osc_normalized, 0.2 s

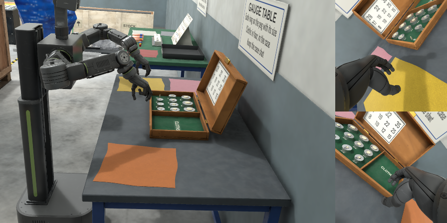R 461 -309 142, 0 0 -100, 100 1 0, 41, tips 12 13 105, 20 66 106, 6 66 106, -8 34 55, -18 33 50. L 460 232 90, 1 0 -100, -95 31 -1, 38, tips 12 -14 105, 20 -64 105, 5 -64 106, -8 -34 56, -18 -33 50. Base. Camera 471 -1783 703, 7 92 -39, 100 -5 7

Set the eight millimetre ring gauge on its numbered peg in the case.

[0.000, 0.000, 0.000, 0.000, 0.000, 0.000, -0.01, 0.000, 0.000, 0.000, 0.000, 0.000, 0.000, 0.000, 0.000, 0.000, 0.000, 0.000, 0.000, 0.000, 0.000, 0.000, -0.098, 0.235, 0.001, -0.008, 0.010, -0.012, 0.05, 0.000, 0.000, 0.000, 0.000, 0.000, 0.000, 0.000, 0.000, 0.000, 0.000, 0.000, 0.000, 0.000, 0.000, 0.000, 0.000, 0.000, 0.000]
